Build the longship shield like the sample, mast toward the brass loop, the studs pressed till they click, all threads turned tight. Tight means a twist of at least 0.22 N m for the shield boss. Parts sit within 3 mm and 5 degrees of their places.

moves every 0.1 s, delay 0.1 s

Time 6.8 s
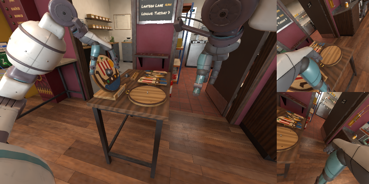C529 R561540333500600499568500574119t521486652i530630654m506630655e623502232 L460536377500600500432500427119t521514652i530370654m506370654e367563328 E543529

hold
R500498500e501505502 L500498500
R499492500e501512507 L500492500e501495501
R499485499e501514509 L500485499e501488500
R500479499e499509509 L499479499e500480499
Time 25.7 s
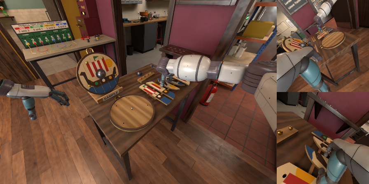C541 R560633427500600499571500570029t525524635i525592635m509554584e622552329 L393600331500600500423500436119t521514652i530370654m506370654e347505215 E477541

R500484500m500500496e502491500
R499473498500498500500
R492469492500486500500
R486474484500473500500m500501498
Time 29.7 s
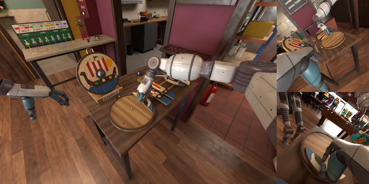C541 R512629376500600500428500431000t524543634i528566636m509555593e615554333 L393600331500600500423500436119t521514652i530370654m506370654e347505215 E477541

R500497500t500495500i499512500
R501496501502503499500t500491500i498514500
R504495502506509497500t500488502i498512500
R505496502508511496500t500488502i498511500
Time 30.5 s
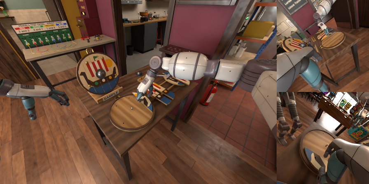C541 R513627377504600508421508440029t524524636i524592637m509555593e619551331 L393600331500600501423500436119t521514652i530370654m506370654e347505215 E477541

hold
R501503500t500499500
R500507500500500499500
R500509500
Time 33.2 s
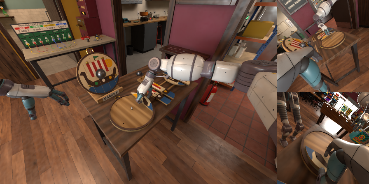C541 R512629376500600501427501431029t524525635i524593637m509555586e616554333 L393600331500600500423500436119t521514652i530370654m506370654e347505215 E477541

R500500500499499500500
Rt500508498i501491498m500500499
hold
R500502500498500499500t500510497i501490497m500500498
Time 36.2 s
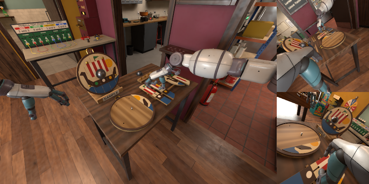C541 R535620399498600496406500534032t523522636i524594638m509554593e639545317 L393600331500600501423501436119t521514652i530370654m506370654e347505215 E477541

R527500528502539500500e514492487
R526499527502538500500
R526501526501538499500
R526500528501539499500e502505498
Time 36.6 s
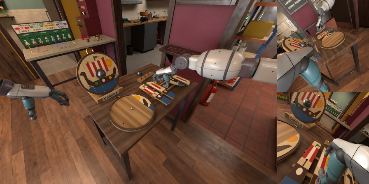C541 R544621409497600498432500574032t523522636i524594638m509554593e642543313 L393600331500600500423500436119t521514652i530370654m506370654e347505215 E477541

R527500530502540499500
R529501530501541498500
R528499530501541498500
R528500530501542498500
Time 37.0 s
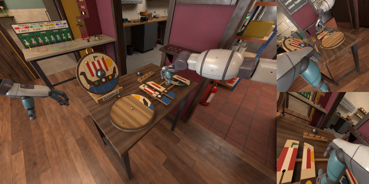C541 R557620423497600499490501599032t523522636i524594638m509554593e641545315 L393599331500600501423500436119t521514652i530370654m506370654e347505215 E477541

R528501530501542498500e478501520
R528501530500541498500
R527502529500540498500
R526507527500539497500
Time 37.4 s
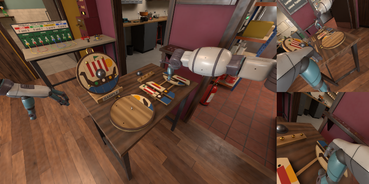C541 R568620435498600500546501589032t523522636i524594638m509554593e631546323 L393600331500600500423500436119t521514652i530370654m506370654e347505215 E477541

R522512523500533497500
R513518514500520498500
R505520506500508499500
R501513501e494502504
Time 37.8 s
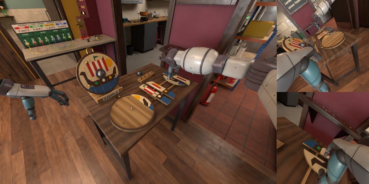C541 R574626441499600499571501570032t523522636i524594638m509554593e622550329 L393600331500600500423500436119t521514652i530370654m506370654e348505214 E477541

hold
hold
R500501499500500499500
R500502500
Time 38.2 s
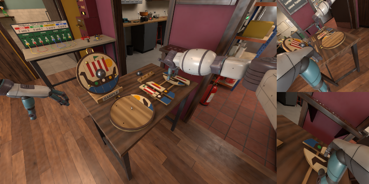C541 R574628441500600500571500570032t523522636i524594638m509554593e621550330 L393600331500600500423500436119t521514652i530370654m506370654e347505215 E477541

R499506499
R499510499500500499500
R499511499
R500510500
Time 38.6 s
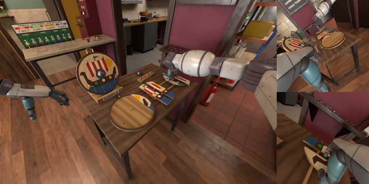C541 R574631441501600500571499570032t523522636i524594638m509554593e621551330 L393600331500600500423500436119t521514652i530370654m506370654e347505215 E477541

R500507500
R500505500
hold
hold
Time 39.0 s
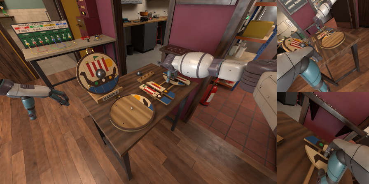C541 R574633441501600500571499570032t523522636i524594638m509554593e620552330 L393600331500600500423500436119t521514652i530370654m506370654e347505215 E477541

hold
Rt501502497i501497497
Rt501505497i501495497
hold
Rt500500501i499500500
Rt500503501i500496500m500500498
Rt500504500i500496499m500500497
Ri501495499m500500496
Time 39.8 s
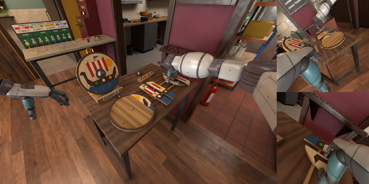C541 R574633441501600500571499570029t524524635i524592636m509554591e620552330 L393600331500600500423500436119t521514652i530370654m506370654e347505215 E477541

Rt500505498m500500496
Rt500506498i501494498
R500500500m500500497
R500499500t500507498i501493498
R500498500
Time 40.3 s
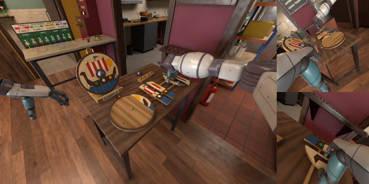C541 R574633441501600500571499570029t524524635i525592636m509554586e620552330 L393600331500600500423500436119t521514652i530370654m506370654e347505215 E477541

R500493500t500508498i501492498m500500498
R500482500
R496472497t500510498i501491497m500501498
R486469487e505487498
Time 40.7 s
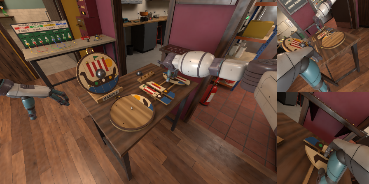C541 R574628441501600500571499570029t524524635i525592636m509554584e622550329 L393600331500600500423500436119t521514652i530370654m506370654e347505215 E477541

R475475476e505488498
R465486467t501511497i502489497m500500499e503493499
R460497462e500500500
R458500461t501513496i502488496m500500498e495502503
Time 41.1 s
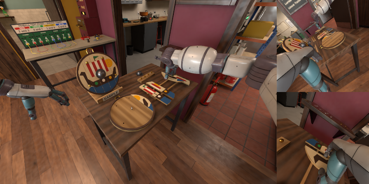C541 R565620432501600500571499570029t524524635i524592636m509555583e623547329 L393600331500600500423500436119t521514652i530370654m506370654e347505215 E477541

R458500461e492501505
R458502460e492502505
R458502460t500514496i501487495m500500498e489503507
R457501460e486504508
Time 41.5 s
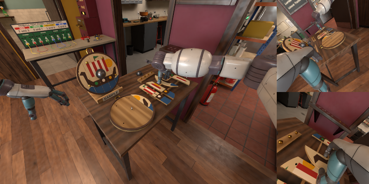C541 R546620414501600501571499570029t524524635i525592636m509555582e620548331 L393600331500600500423500436119t521514652i530370654m506370654e347505215 E477541

R457501460t500516496i502485495e484505509
R457501460e482504510
R457502460e478505512
R457500461t501516495m500501499e476505512
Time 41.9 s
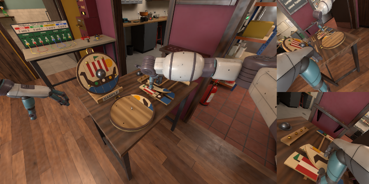C541 R529620398501600501571499570029t524524635i524592636m509555580e613550334 L393600331500600500423500436119t521514652i530370654m506370654e347505215 E477541

R457501460e474508512
R457501460e470506513
R457501459e467496515
R457500460e462480517
